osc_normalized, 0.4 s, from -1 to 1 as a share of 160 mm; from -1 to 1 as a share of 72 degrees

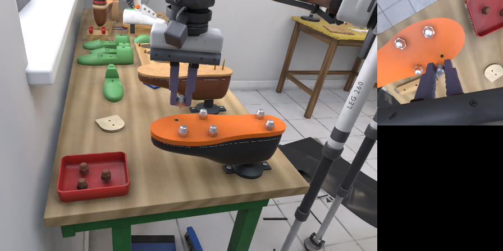R 724 -195 160, 0 0 -100, 85 -53 0, 15. Camera 998 189 395, -52 -67 -53, -82 56 10

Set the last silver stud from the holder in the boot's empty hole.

[0.011, 0.002, -0.004, 0.002, 0.002, 0.007, 0.87]
